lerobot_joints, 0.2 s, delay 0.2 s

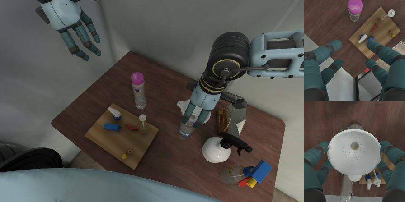R joints 121 30 -117 121 -72 67 97, 364 -65 220, 1 2 -100, -97 26 -1, 77, tips 18 -47 131, 19 46 131, -19 47 131, -19 -47 131. L joints 101 74 -74 116 -71 99 -107, 412 267 362, 11 -22 -97, -89 -45 0, 40, tips 18 28 131, 19 -28 131, -19 -28 131, -19 28 131. Torso joints 708. Base. Head 14 58. Camera 120 18 625, 51 13 -85, 24 -97 0
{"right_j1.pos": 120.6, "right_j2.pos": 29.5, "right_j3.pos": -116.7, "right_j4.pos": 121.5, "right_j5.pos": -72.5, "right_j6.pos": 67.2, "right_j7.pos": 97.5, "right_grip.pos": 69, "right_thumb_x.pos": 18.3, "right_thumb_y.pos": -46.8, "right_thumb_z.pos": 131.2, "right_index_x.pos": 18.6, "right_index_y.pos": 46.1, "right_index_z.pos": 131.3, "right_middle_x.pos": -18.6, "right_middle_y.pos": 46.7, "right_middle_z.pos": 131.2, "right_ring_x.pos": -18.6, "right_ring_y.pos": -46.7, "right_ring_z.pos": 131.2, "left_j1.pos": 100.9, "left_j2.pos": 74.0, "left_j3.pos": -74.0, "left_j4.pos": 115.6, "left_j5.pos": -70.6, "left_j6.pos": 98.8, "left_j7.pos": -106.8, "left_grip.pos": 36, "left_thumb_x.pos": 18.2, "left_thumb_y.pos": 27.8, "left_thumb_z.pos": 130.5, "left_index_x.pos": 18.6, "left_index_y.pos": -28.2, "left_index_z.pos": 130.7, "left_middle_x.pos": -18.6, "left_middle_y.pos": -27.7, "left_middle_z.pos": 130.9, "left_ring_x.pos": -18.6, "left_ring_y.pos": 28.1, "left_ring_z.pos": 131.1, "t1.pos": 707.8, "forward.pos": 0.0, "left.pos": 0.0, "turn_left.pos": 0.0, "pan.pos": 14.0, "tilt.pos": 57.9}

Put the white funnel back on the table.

{"right_j1.pos": 121.1, "right_j2.pos": 39.2, "right_j3.pos": -109.5, "right_j4.pos": 119.9, "right_j5.pos": -64.7, "right_j6.pos": 60.9, "right_j7.pos": 91.2, "right_grip.pos": 55, "right_thumb_x.pos": 18.2, "right_thumb_y.pos": -37.1, "right_thumb_z.pos": 131.0, "right_index_x.pos": 18.6, "right_index_y.pos": 28.3, "right_index_z.pos": 131.0, "right_middle_x.pos": -18.6, "right_middle_y.pos": 29.9, "right_middle_z.pos": 131.0, "right_ring_x.pos": -18.6, "right_ring_y.pos": -29.3, "right_ring_z.pos": 131.0, "left_j1.pos": 93.7, "left_j2.pos": 74.6, "left_j3.pos": -75.0, "left_j4.pos": 100.0, "left_j5.pos": -51.7, "left_j6.pos": 88.0, "left_j7.pos": -92.8, "left_grip.pos": 24, "left_thumb_x.pos": 18.2, "left_thumb_y.pos": 24.3, "left_thumb_z.pos": 130.8, "left_index_x.pos": 18.6, "left_index_y.pos": -23.6, "left_index_z.pos": 130.7, "left_middle_x.pos": -18.6, "left_middle_y.pos": -23.8, "left_middle_z.pos": 130.9, "left_ring_x.pos": -18.6, "left_ring_y.pos": 24.2, "left_ring_z.pos": 131.1, "t1.pos": 707.3, "forward.pos": 0.0, "left.pos": 0.0, "turn_left.pos": 0.0, "pan.pos": 14.1, "tilt.pos": 57.9}
